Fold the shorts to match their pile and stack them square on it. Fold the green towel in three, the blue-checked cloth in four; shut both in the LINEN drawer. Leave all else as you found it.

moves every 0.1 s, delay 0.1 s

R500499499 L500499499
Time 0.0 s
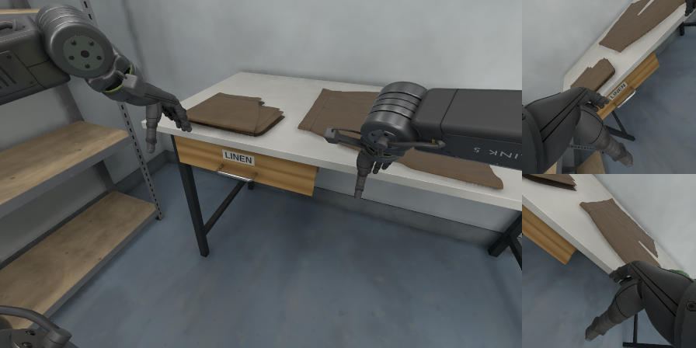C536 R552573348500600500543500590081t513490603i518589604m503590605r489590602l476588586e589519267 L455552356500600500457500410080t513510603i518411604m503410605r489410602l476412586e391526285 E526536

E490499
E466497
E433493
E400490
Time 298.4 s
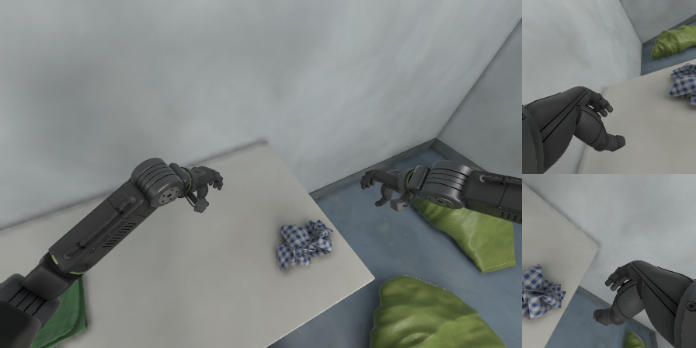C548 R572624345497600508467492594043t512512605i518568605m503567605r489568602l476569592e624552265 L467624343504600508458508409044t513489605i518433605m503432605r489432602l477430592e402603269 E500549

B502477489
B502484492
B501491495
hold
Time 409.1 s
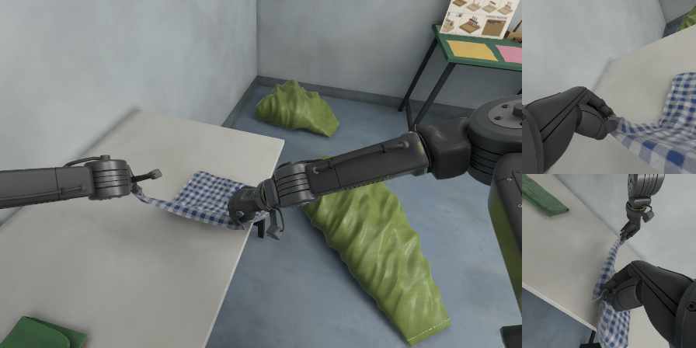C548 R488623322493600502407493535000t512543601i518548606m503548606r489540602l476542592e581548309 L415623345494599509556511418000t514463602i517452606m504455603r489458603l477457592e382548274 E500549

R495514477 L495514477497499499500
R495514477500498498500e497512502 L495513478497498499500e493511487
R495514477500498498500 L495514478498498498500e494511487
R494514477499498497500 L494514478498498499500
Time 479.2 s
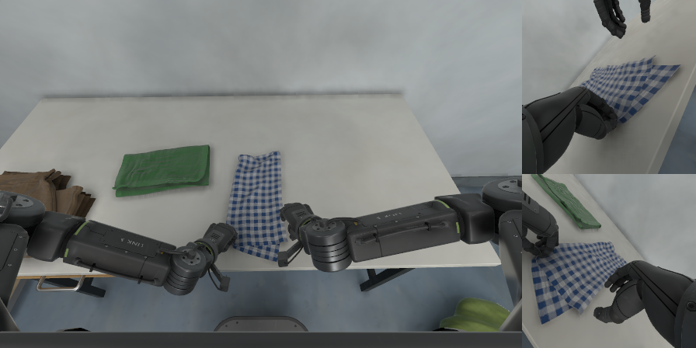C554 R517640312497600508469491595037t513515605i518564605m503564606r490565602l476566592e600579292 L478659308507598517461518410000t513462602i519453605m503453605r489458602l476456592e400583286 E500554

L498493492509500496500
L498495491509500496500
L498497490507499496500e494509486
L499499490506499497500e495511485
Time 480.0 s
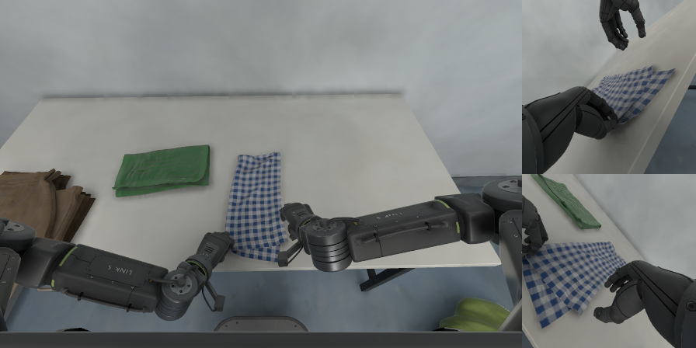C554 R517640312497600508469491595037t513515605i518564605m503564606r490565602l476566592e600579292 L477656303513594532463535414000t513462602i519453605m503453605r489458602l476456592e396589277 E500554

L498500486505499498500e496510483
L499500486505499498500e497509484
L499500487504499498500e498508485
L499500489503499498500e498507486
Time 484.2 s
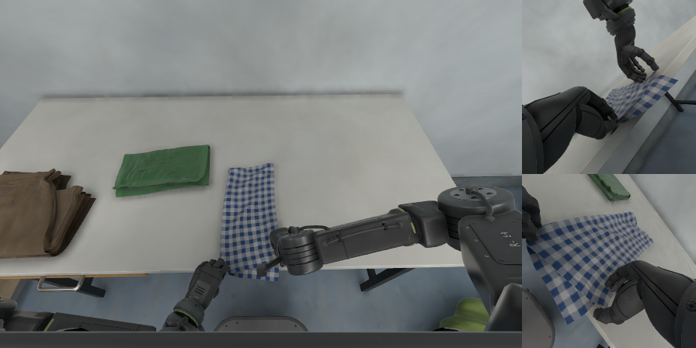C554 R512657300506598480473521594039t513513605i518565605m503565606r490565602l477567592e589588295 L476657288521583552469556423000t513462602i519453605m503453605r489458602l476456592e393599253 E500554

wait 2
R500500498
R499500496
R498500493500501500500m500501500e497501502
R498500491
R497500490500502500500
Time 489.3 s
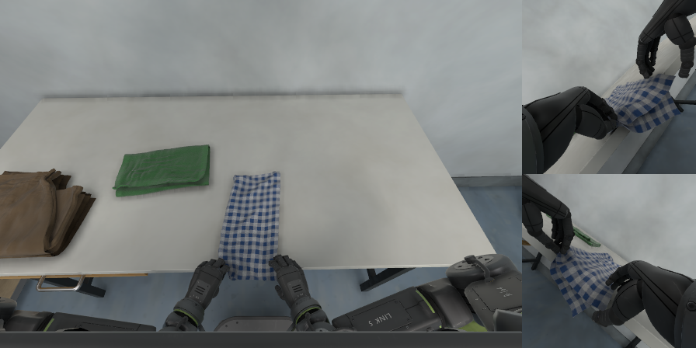C554 R509659287472587539479454586048t513509605i517569606m503569605r489570602l477572592e595606270 L476657289521583552469556423000t513462602i519453605m503453605r489458602l476456592e393599253 E500554

R498504504510502496500e493511485
R496503508508501496500e493508491
R495502510505500497500e494506494
R496501508503500498500
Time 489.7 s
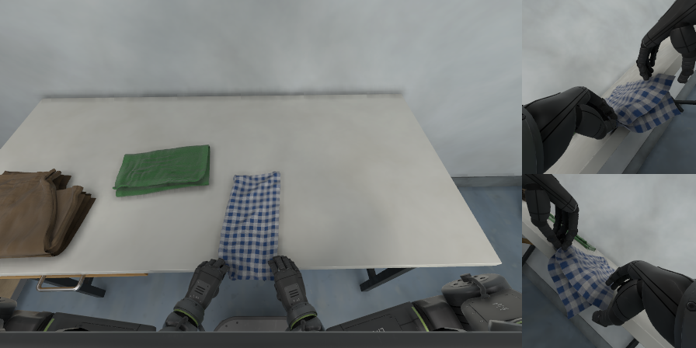C554 R509660288477583551478444580048t513509605i517569606m503569605r489570602l477572592e593610264 L476657289521583552469556423000t513462602i519453605m503453605r489458602l476456592e393599254 E500554

hold
hold
hold
R501501498502500501500r500499500l500499500
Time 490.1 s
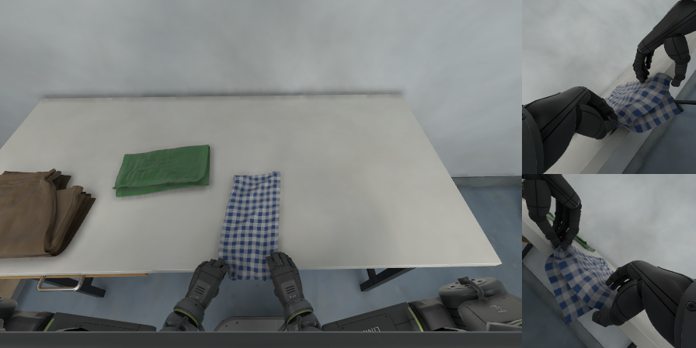C554 R508661291478582553477443579048t513509605i517569606m503569605r489570602l477572592e592611263 L476657289521583552469556423000t513462602i519453605m503453605r489458602l476456592e393599253 E500554

R501502496505500502500r500498500e499504490
R500503494508500503500t500505500i500498500m500499500r500494500l500495500e498507483
R500502494511501503500t500502500m500498500r500499500l500500499e497509478
R500502494513501504500t500504500i500498500r500496500l500496499e496509477
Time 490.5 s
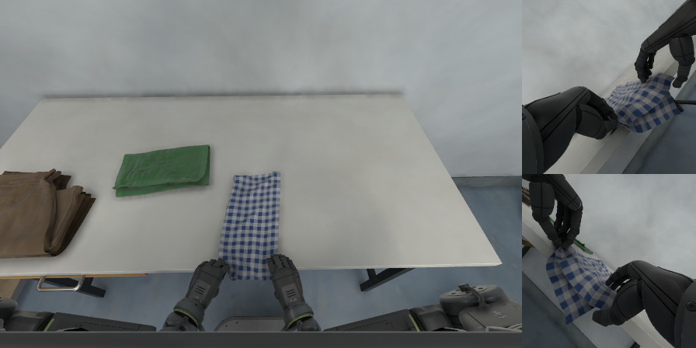C554 R508661290476578558479437575045t513511605i517569606m503569605r489566602l477568592e592612261 L476657289521583552469556423000t513462602i519453605m503453605r489458602l476456592e393599253 E500554

R500502497513501504500t501509499i500495500m500496500r500496500l500496500e495509478
R499501501513500504500t500502500i500499500m500499500r500498500l500498500e494508481
R499501505512500504500t500507499i500495500m500497500r500499500l500499500e493507484
R500499504509500503500t499498500i500498500e495505488
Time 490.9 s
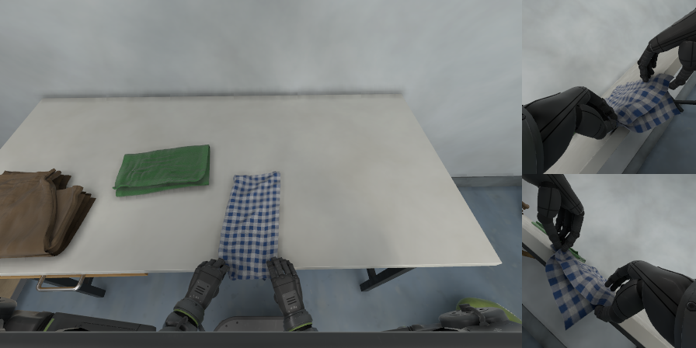C554 R507661290473567570483426564037t513516604i517565606m503566605r489564602l477566592e590615253 L476657289521583552469556423000t513462602i519453605m503453605r489458602l476456592e393599254 E500554

Rt500503500i500497500m500499500r500496500l500496500e498503490
R501497499t501510498i500494499m500497499r500495500l500495500
R501497499501501500500t500503500i500495500m500495500e501500491
R501497498e501500490
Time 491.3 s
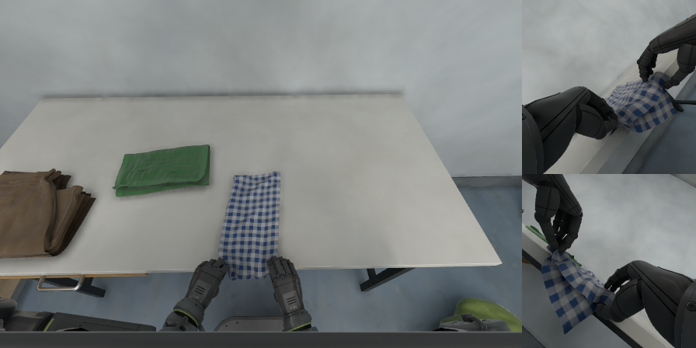C554 R507661291472562573484422560026t513523604i517560605m503563605r489560602l477561592e590616249 L476657289521583552469556423000t513462602i519453605m503453605r489458602l476456592e393599254 E500554

R501497498t499499501i500497500m500496500r500497500l500497500e501500489
Rm500495500e502500490
R501498498t500504499i500497499m500499500r500495500l500495500
R501500497t500501500i500498500m500499500r500498500l500498500e501500491
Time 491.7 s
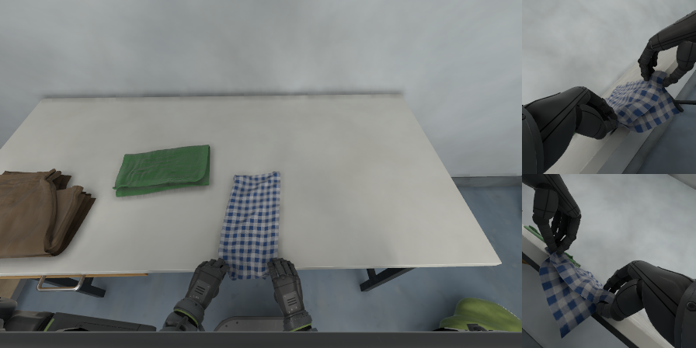C554 R507660290472561574485421560023t513522604i517556605m503558605r489557602l477559592e590616246 L476657289521583552469556423000t513462602i519453605m503453605r489458602l476456592e393600254 E500554

R501500497t500504500i500496500m500495500r500495500l500495500e501500490
R500500497m500495500l500497500e501500489
R501500497t500504500i500496500m500495500r500495500l500495500e501500490
R501500497t500504500i500496500m500495500e501500491
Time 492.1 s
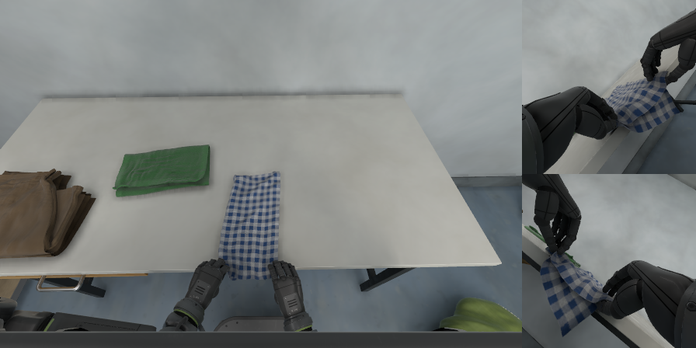C554 R508660290473561574485421560014t513526604i517552605m503553605r489551602l477553592e590616243 L476657289521583552469556423000t513462602i519453605m503453605r489458602l476456592e393599254 E500554

R501500497t500504500i500496500m500495500r500496500l500496500e501500491
R500500497t500504500i500496500m500495500e500500491
R500500497i500499500m500499500r500496500l500496500e500500491
Rt501510497i500494498m500497499r500495500l500495500e500500493
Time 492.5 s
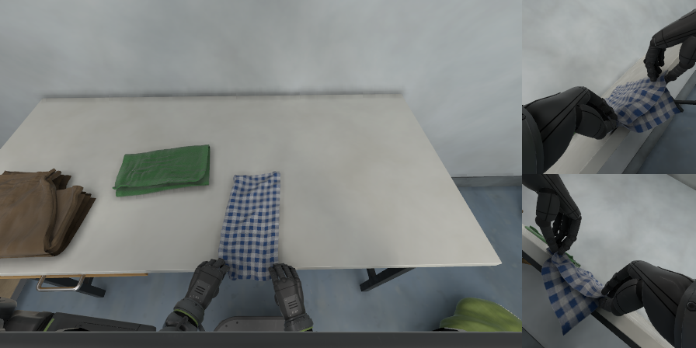C554 R508660289473561574485421560005t513530604i517548605m503547605r489547602l477549592e590616239 L476657289521583552469556423000t513462602i519453605m503453605r489458602l476456592e393600254 E500554

Rt502517493i500490496m500495498r500495500l500495500
Rt502517492i500490496
Rm500496498
hold
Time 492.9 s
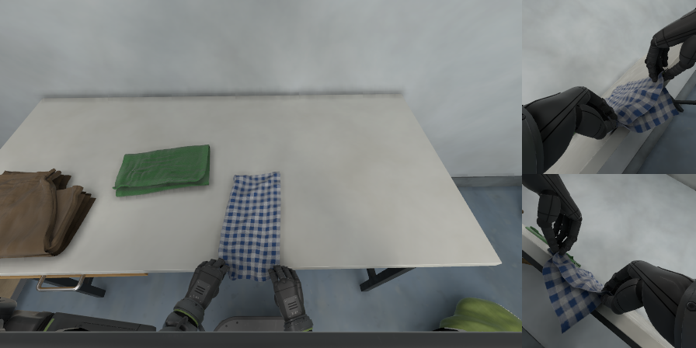C554 R508660288472561574485421560000t513537602i518545604m503545604r489542602l477544592e590616238 L476657289521583552469556423000t513462602i519453605m503453605r489458602l476456592e393599254 E500554

R501499499t502514494e500499495
Re500499494
hold
R500500499l500499500
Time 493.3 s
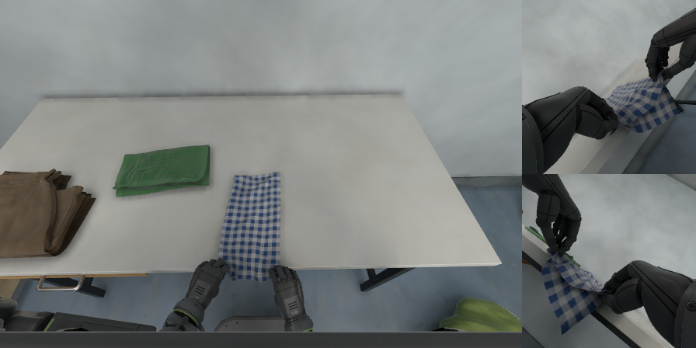C554 R508660288473561574485421560000t514537602i518546605m503545604r489542602l477543592e590616237 L476657289521583552469556423000t513462602i519453605m503453605r489458602l476456592e393600254 E500554

Ri498490496m501496498r500499500
hold
hold
hold
R500497499
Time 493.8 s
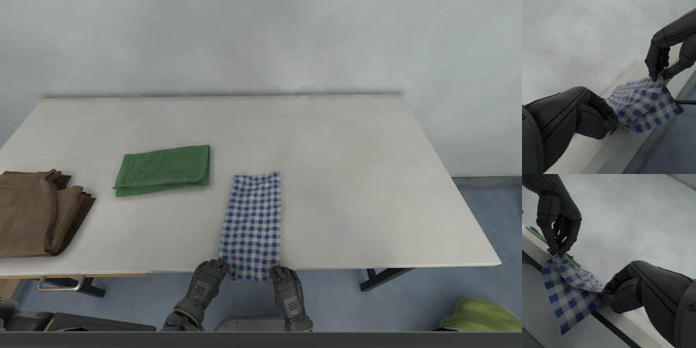C554 R508660288473561574485421560000t513538602i517546605m504545604r489541602l477542592e590616236 L476658289521583552469556423000t513462602i519453605m503453605r489458602l476456592e393600254 E500554

R500493499499499500500
R500489498
R499486497499500500500
R499486495498500499500
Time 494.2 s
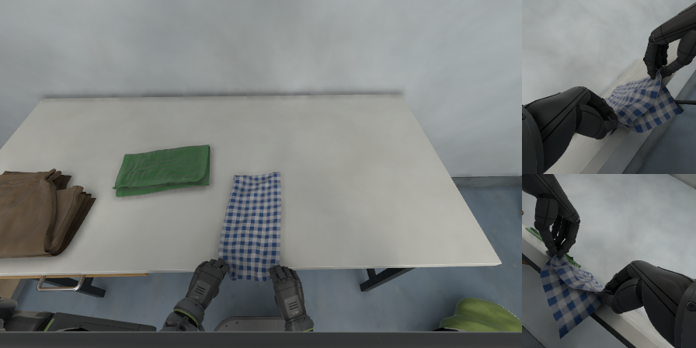C554 R508658288472562573484422560000t513538602i516546605m504545604r489541602l477542592e591616236 L476658289521583552469556423000t513462602i519453605m503453605r489458602l476456592e393600254 E500554

R499486495
R498487494
R497489493499500500500
R497491491498500500500
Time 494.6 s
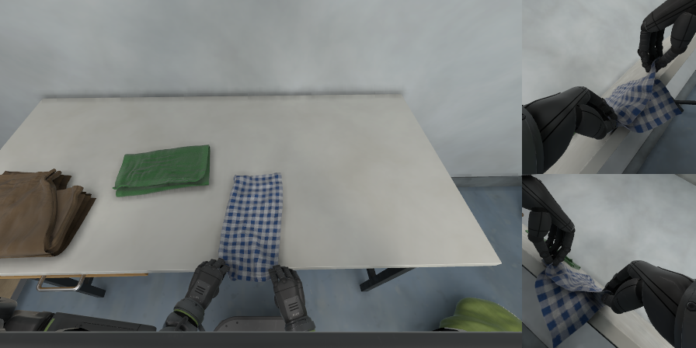C554 R507654287473564572484423562000t513538602i516546605m504545604r489541602l477542592e593615235 L476658289521583552469556423000t513462602i519453605m503453605r489458602l476456592e393600254 E500554

R497492490
R496492488499500500500
R495493487499500500500
R495494487
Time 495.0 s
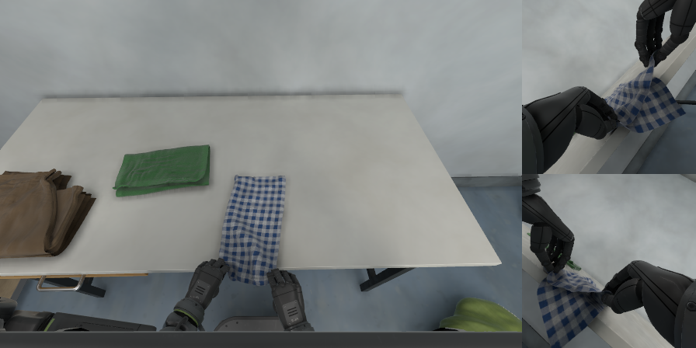C554 R506651283473565571483424563000t513538602i516546605m504545604r489541602l477542592e593614233 L476658289521583552469556423000t513462602i519453605m503453605r489458602l476456592e393600254 E500554

R495495488499500500500
R497497490499500499500
R497498492
hold
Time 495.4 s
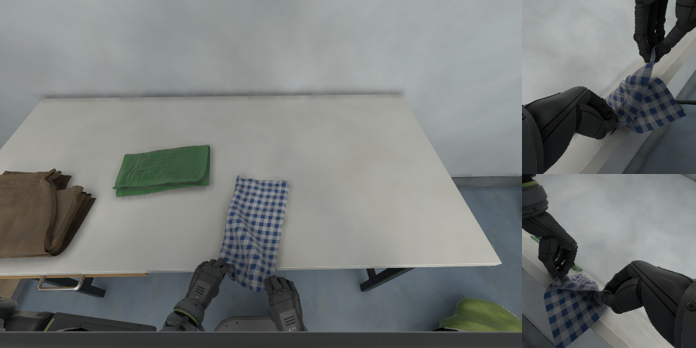C554 R505649280473566570483425564000t513538602i516546605m504545604r489541602l477542592e593614230 L476658289521583552469556423000t513462602i519453605m503453605r489458602l476456592e393600254 E500554

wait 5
R501500500
hold
hold
hold
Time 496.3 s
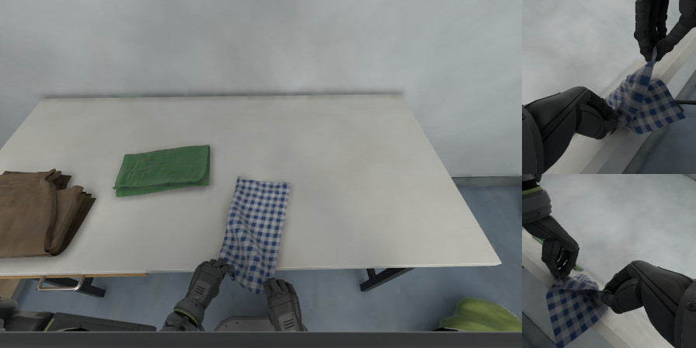C554 R504649278474567570483426565000t513538602i516546605m504545604r489541602l477542592e593614230 L476658289521583552469556423000t513462602i519453605m503453605r489458602l476456592e393600254 E500554

R500502499
R500505498
R500509496
R500512495
R500513494
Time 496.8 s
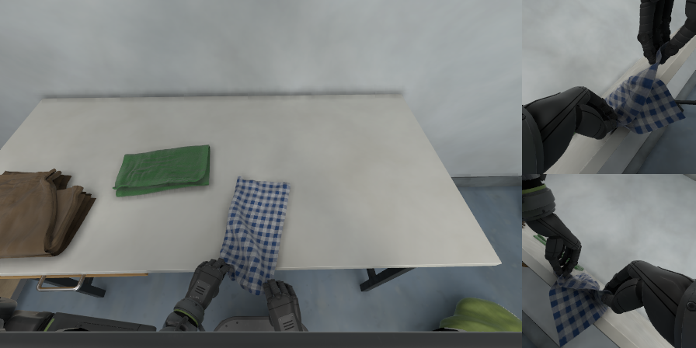C554 R504650278474567570483426564000t513538602i516546605m504545604r489541602l477542592e592615230 L476658289521583552469556423000t513462602i519453605m503453605r489458602l476456592e393600254 E500554

R499514494e495502495
R499514495e495502492
R499514495e494502491
R500513495e495502493
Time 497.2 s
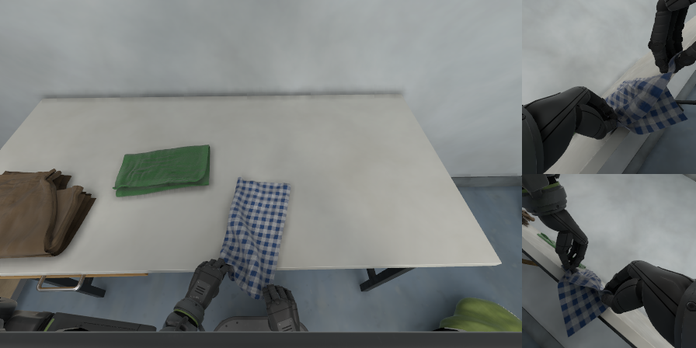C554 R504656276473566570483425564000t513538602i516546605m504545604r489541602l477542592e590615228 L476657289521583552469556423000t513462602i519453605m503453605r489458602l476456592e393599254 E500554

R500511496
R500508497
R500506498
R500503498
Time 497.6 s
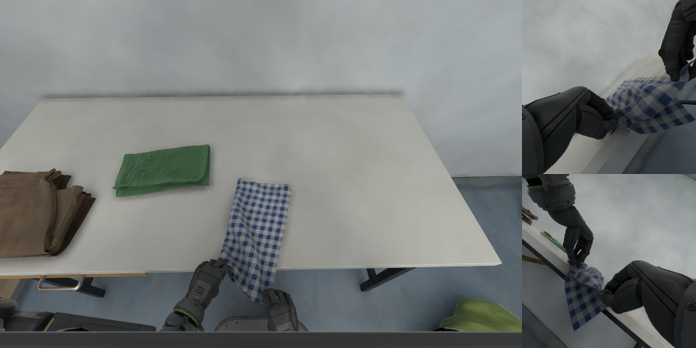C554 R504659275474566570483425564000t513538602i516546605m504545604r489541602l477542592e588616226 L476657289521583552469556423000t513462602i519453605m503453605r489458602l476456592e393599254 E500554

hold
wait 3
Rt502513494
R500501500t502509496i501492497m500498499r500502500l500502500
Rt501499500i501499499m499502500r500506500l500505500
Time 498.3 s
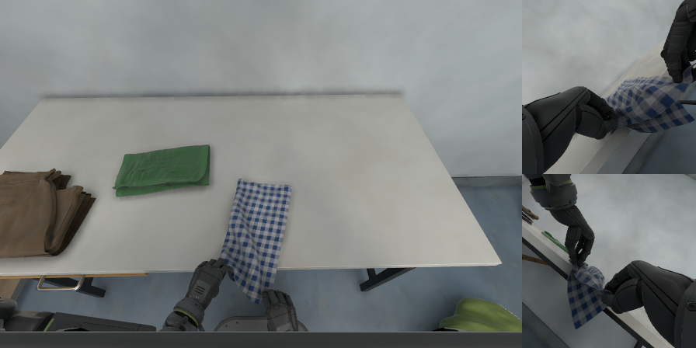C554 R504660274474567570483426565000t513538602i516546605m504545604r489541602l477543592e588616226 L476657289521583552469556423000t513462602i519453605m503453605r489458602l476456592e393599254 E500554

Rt500492502i501503500m499505501r500509500l500507500
R501501499t499491502i500504500m500505501
Rt500489502i500506501m500506501r500507500l500506500
R501501498t500494501i500504501m500503500r500504500l500505500
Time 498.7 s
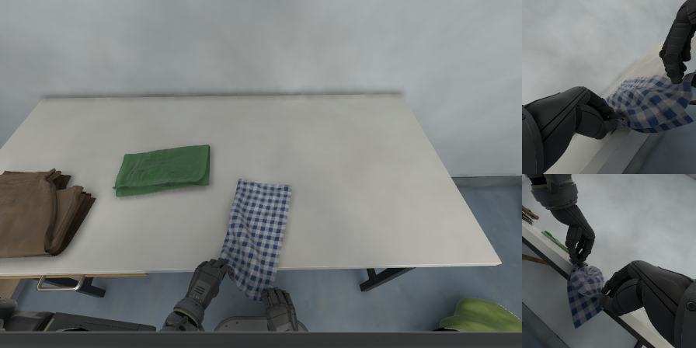C554 R504660274474567570483426565007t512530604i518549605m503550605r489549602l477549592e588616226 L476657289521583552469556423000t513462602i519453605m503453605r489458602l476456592e393599254 E500554

R502501498t500495500i500505500m500504500r500505500l500507500
R503501497499500500500t500498500i500502500m500502500r500502500l500504500
R506500497498500500500t500495500i500505500m500505500r500505500l500506500
R508499496498500501500t500498500i500502500m500503500r500502500l500502500
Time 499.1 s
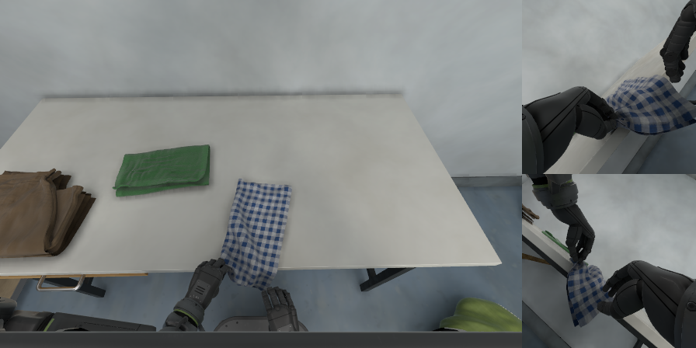C554 R504661274474567569483426565017t513524604i518554605m503554605r489554602l477556592e588616226 L476657289521583552469556423000t513462602i519453605m503453605r489458602l476456592e393599254 E500554

R512499495498500501500t500495500i500505500m500506500r500506500l500505500
R515499495498500501500t500498500i500502500m500502500r500502500l500502500
R518498497496499501500t500495500i500505500m500505500r500505500l500505500
R519496499495499501500t500498500i500502500m500501500r500502500l500502500
